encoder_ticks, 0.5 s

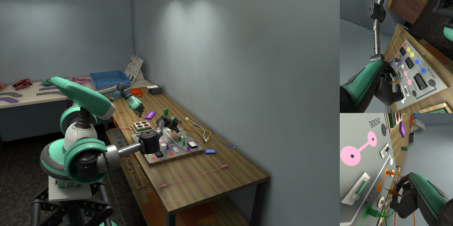R joints 107 -5 -101 57 53 -34 -9, 708 185 880, 76 -13 -64, 17 98 1, 0, tips 20 35 106, 20 56 108, 7 45 62, -10 43 55, -22 42 51. L joints 70 93 -35 120 121 -66 -67, 464 287 989, 45 4 -89, -7 100 1, 13, tips 17 -27 106, 18 -67 108, 6 -44 75, -10 -40 66, -21 -39 60. Torso joints 147. Base. Camera 38 -1128 1667, 38 83 -41, 91 -42 0
3264,1990,901,2698,2654,1664,1942,0,20,35,106,20,56,108,7,45,62,-10,43,55,-22,42,51,2841,3109,1651,3414,3429,1292,1284,13,17,-27,106,18,-67,108,6,-44,75,-10,-40,66,-21,-39,60,147,0,0,2048

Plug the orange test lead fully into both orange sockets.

3242,1991,919,2694,2629,1662,1937,0,18,44,102,21,46,102,7,45,62,-11,43,55,-21,41,51,2859,3195,1647,3455,3503,1296,1290,13,17,-27,106,18,-67,108,6,-44,75,-10,-40,66,-21,-39,60,147,0,0,2048
